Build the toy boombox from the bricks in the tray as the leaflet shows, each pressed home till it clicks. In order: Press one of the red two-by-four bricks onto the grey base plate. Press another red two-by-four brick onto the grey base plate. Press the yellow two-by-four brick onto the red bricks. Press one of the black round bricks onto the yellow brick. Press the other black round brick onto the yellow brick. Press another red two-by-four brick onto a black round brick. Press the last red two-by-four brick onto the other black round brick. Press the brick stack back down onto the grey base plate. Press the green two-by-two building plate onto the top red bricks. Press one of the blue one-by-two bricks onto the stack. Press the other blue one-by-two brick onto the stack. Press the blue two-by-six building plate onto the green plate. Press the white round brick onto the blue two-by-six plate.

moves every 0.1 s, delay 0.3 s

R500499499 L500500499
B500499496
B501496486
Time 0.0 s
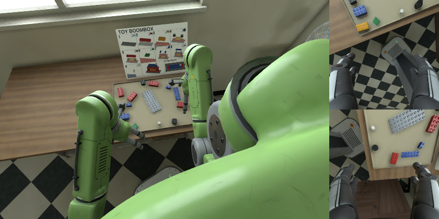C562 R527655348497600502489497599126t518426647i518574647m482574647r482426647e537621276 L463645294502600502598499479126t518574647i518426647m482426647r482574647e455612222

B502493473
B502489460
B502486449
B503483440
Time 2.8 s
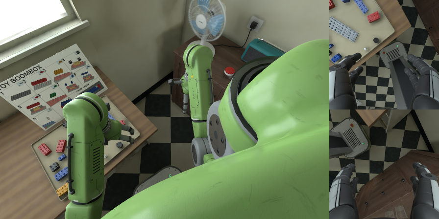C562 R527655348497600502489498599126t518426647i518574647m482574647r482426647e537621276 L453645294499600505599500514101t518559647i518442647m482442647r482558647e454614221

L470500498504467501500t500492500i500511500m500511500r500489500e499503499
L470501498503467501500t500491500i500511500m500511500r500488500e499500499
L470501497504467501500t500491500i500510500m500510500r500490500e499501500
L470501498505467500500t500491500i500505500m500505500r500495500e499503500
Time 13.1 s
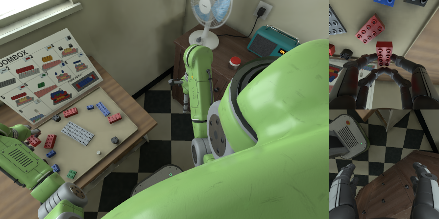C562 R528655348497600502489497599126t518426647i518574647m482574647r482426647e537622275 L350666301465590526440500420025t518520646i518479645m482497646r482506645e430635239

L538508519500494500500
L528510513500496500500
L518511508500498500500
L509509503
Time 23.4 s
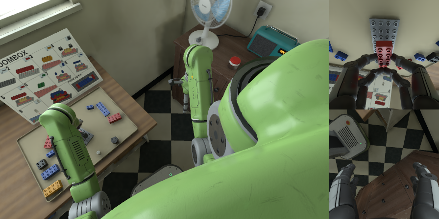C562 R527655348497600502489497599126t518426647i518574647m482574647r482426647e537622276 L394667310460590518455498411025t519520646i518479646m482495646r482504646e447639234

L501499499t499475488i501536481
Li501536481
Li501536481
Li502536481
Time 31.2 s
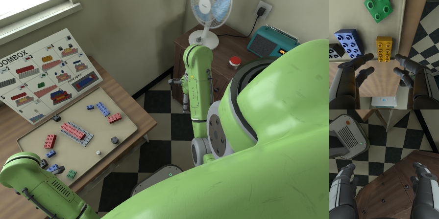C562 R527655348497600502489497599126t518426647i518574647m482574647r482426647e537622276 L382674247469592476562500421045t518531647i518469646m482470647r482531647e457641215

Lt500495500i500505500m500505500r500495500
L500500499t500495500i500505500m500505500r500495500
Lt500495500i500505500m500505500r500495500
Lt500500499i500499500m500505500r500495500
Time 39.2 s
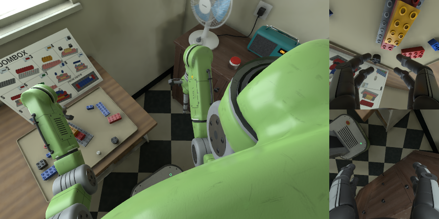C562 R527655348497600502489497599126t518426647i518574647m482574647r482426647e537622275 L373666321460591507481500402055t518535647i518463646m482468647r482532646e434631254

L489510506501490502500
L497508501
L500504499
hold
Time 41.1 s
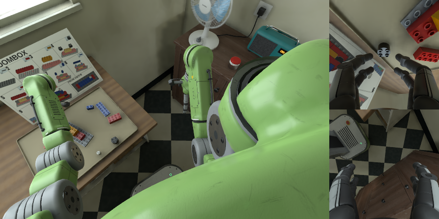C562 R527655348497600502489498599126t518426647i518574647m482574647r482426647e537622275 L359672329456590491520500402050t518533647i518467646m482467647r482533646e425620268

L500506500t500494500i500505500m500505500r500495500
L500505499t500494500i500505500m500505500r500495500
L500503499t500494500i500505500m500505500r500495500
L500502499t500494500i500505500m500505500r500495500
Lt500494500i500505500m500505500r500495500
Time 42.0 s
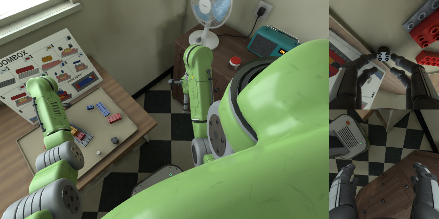C562 R527655348497600502489498599126t518426647i518574647m482574647r482426647e537622275 L359675329456589491520500402029t518521647i518476647m482477647r482523646e425621268

L501499499m500505500r500495500
Lm500505500r500495500
Lm500505500r500495500
Lm500505500r500495500
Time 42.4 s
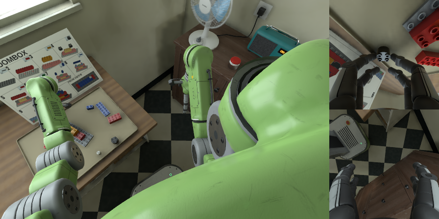C562 R527655348497600502489498599126t518426647i518574647m482574647r482426647e537622275 L359675329456590491520500402030t518521647i518475647m482482647r482517646e425621268

Lm500505500r500495500
Lm500505500r500495500
Lm500505500r500495500
Lt500494498i500508498m500507497r500494497
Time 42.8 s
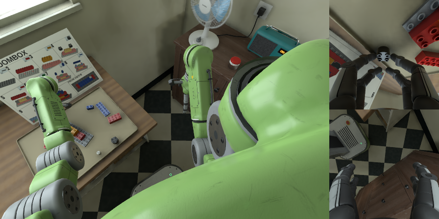C562 R527655348497600502489498599126t518426647i518574647m482574647r482426647e537622275 L359675329456590491520500402030t518521647i518475647m482489647r482511647e425621268

Lt500483493i500523492m500520488r500481489
Lt500475488i500535484m500531478r500469479
Lt500473486i500537481m500533476r500467476
L500498499t500474487i500537481r500467477
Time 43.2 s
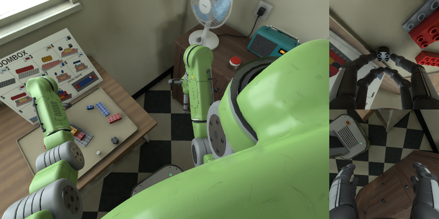C562 R527655348497600502489498599126t518426647i518574647m482574647r482426647e537622275 L359675329456590491520500402029t518520647i518475646m482493647r482507647e425621268

L501493499m500532478
L502487498500501500500t500475488
L506481495500508500500
L511477491500516500500
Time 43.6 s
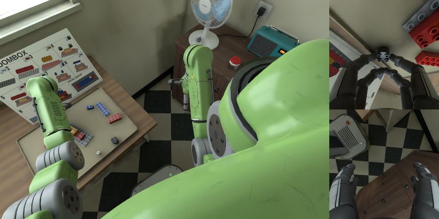C562 R527655348497600502489498599126t518426647i518574647m482574647r482426647e537622275 L359675329456590491520500402025t518518646i518477646m482496645r482505645e425621268

L515478488500521500500
L517482487500524500500
L519486486499525500500
L520489485499524500500
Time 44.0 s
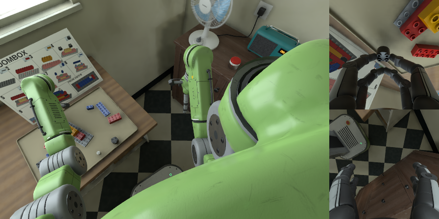C562 R528655347497600502489498599126t518426647i518574647m482574647r482426647e537621275 L362668327456590497508500400025t518518646i518477646m482496645r482505645e428624263

L519495486500523500500
L517501488500520500500
L511505492499511500500
L504506497
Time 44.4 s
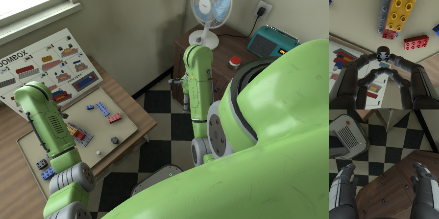C562 R527655348497600502489498599126t518426647i518574647m482574647r482426647e537622275 L370661322457589513471500404024t518518646i518477646m482496645r482505645e434631252

hold
L500501499500500499500
hold
hold
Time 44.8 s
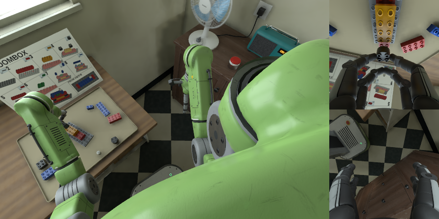C562 R527655348497600502489497599126t518426647i518574647m482574647r482426647e537622276 L375662320460589520454500411024t518518646i518477646m482496645r482505645e437635246

hold
hold
hold
L500503498
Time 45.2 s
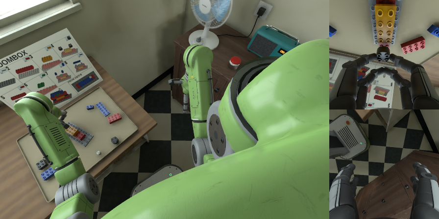C562 R527655348497600502489498599126t518426647i518574647m482574647r482426647e537622275 L375663319461590520454500411024t518518646i518477646m482496645r482505645e437635245

L500506497501501500500
L501507497
L501507498
L501506498
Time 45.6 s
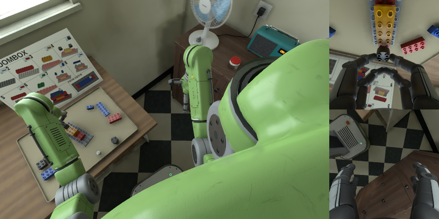C562 R527655348497600502489498599126t518426647i518574647m482574647r482426647e537622275 L375664319461590520454500411024t518518646i518477646m482496645r482505645e437635245

L501505499
L501504499
L501502499
L501501499
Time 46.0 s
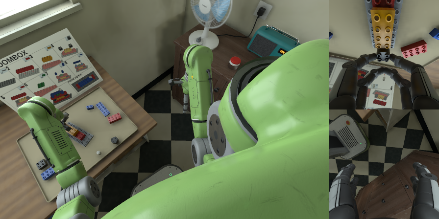C562 R527655348497600502489497599126t518426647i518574647m482574647r482426647e537622275 L375667318461590521454500411024t518518646i518477646m482496645r482505645e438636244

L500501499
hold
hold
hold
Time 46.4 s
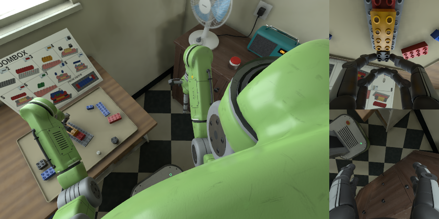C562 R527655348497600502489498599126t518426647i518574647m482574647r482426647e537622275 L375668318461590521454501411024t518518646i518477646m482496645r482505645e439636243

L500504499
L500509499501499500500
L501513499
L501514499500500500500
L500513499
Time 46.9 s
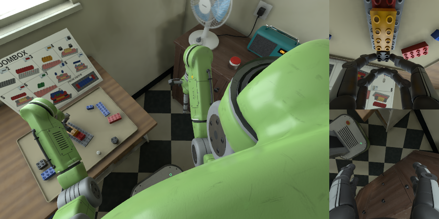C562 R527655348497600502489498599126t518426647i518574647m482574647r482426647e537622275 L375669319461590521454501411024t518518646i518477646m482496645r482505645e438636243

L500513499
hold
hold
L500508499t500486495i500520494m500518491r500482491
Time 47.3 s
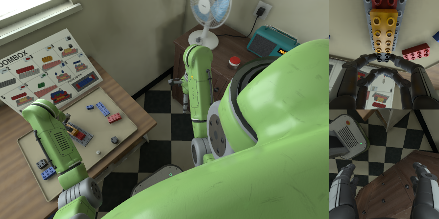C562 R527655348497600502489497599126t518426647i518574647m482574647r482426647e536622276 L374670319460589522454502411024t518518645i518477645m482496645r482505645e438637243

L500503499t500499500i500500501m500501500r500499500
L500501499t500501500m500499500r500501500
L500499499t500501500i500499500r500501500
L500494499t500502499i500499499m500499499r500501499
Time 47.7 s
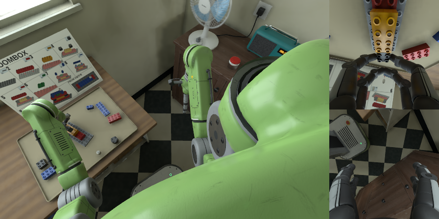C562 R527655348497600502489497599126t518426647i518574647m482574647r482426647e536622276 L374670319460589522454501411024t518518645i518477645m482495645r482505645e438637243

L502490499t500502499i500498499m500498499r500502499
L505488498500501500500t500509500i500491500m500487500r500513500
L512489496500502500500t500514501i500486501m500476501r500524501
L528491493499506500500i500489501m500478501
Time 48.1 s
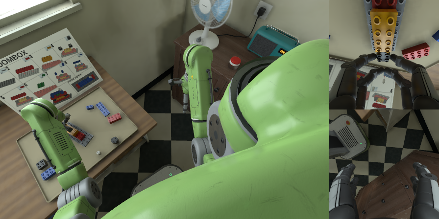C562 R527655348497600502489498599126t518426647i518574647m482574647r482426647e537621275 L375669318461590521454501411030t518521646i518475646m482493646r482508646e439636243

L543491490499510499500t500505501i500495501r500514501
L551494487499513499500t500500501i500501500m500494500
L554497486499514499500i500503500m500497500
L554499486499514498500i500504500
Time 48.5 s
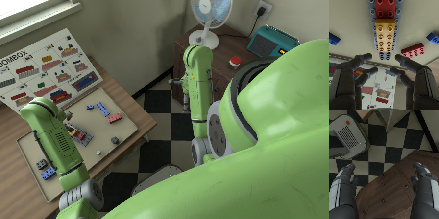C562 R527655348497600502489498599126t518426647i518574647m482574647r482426647e537622275 L382664317462589523450501413054t518533646i518463646m482474646r482527646e441637241

L554501487498513498500i500504500
L554502487498513498500
L554504487498514498500
L552507487499514499500
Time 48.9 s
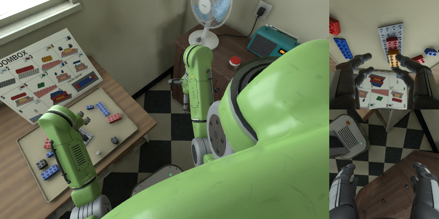C562 R527655348497600502489498599126t518426647i518574647m482574647r482426647e537622276 L404663312468590529434500425053t518533647i518465647m482467646r482532647e450639229

L548510488499513499500
L537514490499510498500
L525517493499507498500
L513515496499504499500
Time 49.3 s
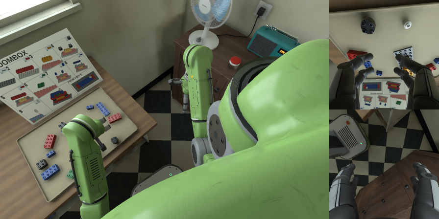C562 R527655348497600502489498599126t518426647i518574647m482574647r482426647e537622276 L428664307475591532420499440050t518533647i518467647m482467646r482532647e454640218

L504510499
L500505500
hold
hold
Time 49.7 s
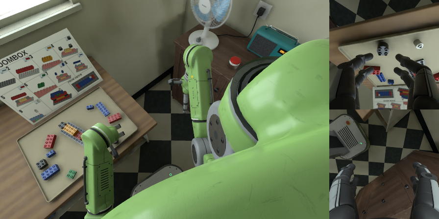C562 R527655348497600502489498599126t518426647i518574647m482574647r482426647e537622276 L440671304480592533414499449050t518533647i518467647m482467646r482532647e454641212

hold
hold
L501503499t500494500i500505500m500504501r500495500
L501506500
L501507500t500494500i500505500m500505500r500495500
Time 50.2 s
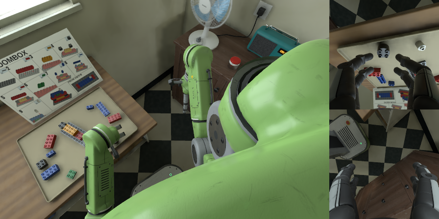C562 R527655348497600502489498599126t518426647i518574647m482574647r482426647e537622276 L440672305480592533414500449050t518533647i518467647m482467646r482532647e455641211

L500505500t500494500i500505500m500506500r500495500
L500504499t500494500i500505500m500506500r500495500
Lt500494500i500505500m500505500r500495500
Lt500494500i500505500m500506500r500495500
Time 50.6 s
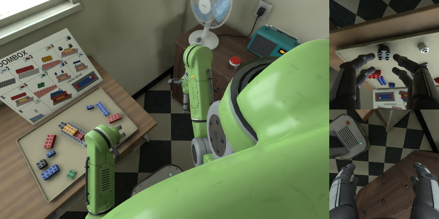C562 R527655348497600502489498599126t518426647i518574647m482574647r482426647e537622276 L440675305480592533414500449038t518527647i518472647m482471647r482527647e455641211

L500500499t500499500i500501500m500506500r500495500
Lm500506500r500495500
Lm500506500r500495500
Lm500506500r500495500
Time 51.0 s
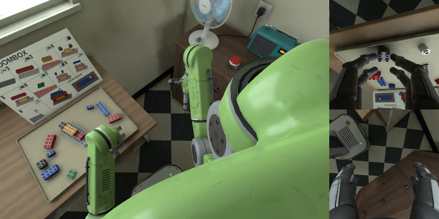C562 R527655348497600502489498599126t518426647i518574647m482574647r482426647e537622276 L440675305480592533414500449029t518521647i518476647m482478647r482521647e455641211

Lm500506500r500494500
Lm500506500r500494500
Lm500506500r500494500
Lm500506500r500494500
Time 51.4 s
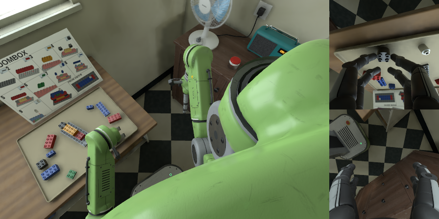C562 R527655348497600502489498599126t518426647i518574647m482574647r482426647e537622276 L440676305480592533414500449030t518521647i518475647m482485647r482516647e455641210

Lm500506500r500494500
Lt500497499i500502499m500502499r500498499
Lt500487496i500516495m500514493r500486493
Lt500478490i500530487m500527482r500473483
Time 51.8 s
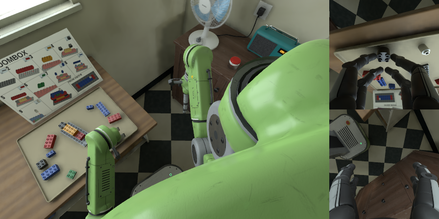C562 R527655348497600502489498599126t518426647i518574647m482574647r482426647e537622276 L440676305480592533414500449030t518521647i518475647m482492647r482509647e455641211

Lt500472486i500539480m500534475r500466476
L500498499t501474487m500533476
L500494499i500539480m500533477
L498489500501499500500
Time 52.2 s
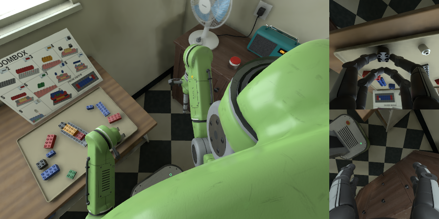C562 R527655348497600502489498599126t518426647i518574647m482574647r482426647e537622276 L440676305480592533414500449025t518518646i518477646m482496645r482506645e455641210

L486483501501495500500
L473477501500490500500
L461478502499485500500
L453482503500482500500
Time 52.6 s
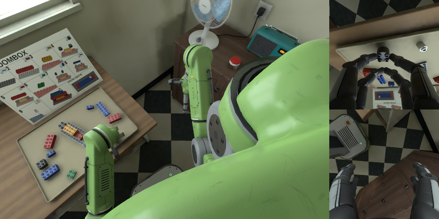C562 R527655348497600502489498599126t518426647i518574647m482574647r482426647e537622276 L439672305480592534415500448025t519518646i518477646m482496645r482505645e455641211

L450485504500480500500
L450488504499480501500
L454491503500482501500
L460495502500484501500
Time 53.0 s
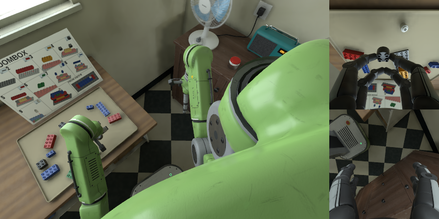C562 R527655348497600502489497599126t518426647i518574647m482574647r482426647e537622276 L421664306473592528429501430025t519518646i518477646m482496645r482505645e454640219

L470500501500488501500
L480503500500492501500
L490505500
L497505499
